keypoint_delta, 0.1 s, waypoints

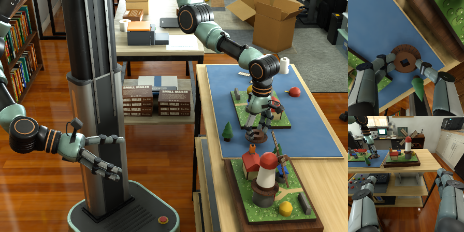R -145 673 871, 96 29 2, 4 -3 -100, 126, tips 0 -75 146, 12 74 147, -12 74 147. L 275 797 1161, 1 100 -1, -71 0 -70, 41, tips 0 29 145, 12 -30 147, -12 -30 147. Base. Camera 862, 0 53 85, 100 0 0

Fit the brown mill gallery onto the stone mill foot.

R500500501500499499500499499 L503464558534498487509498470t500487497i500511498m500511498 B500501499
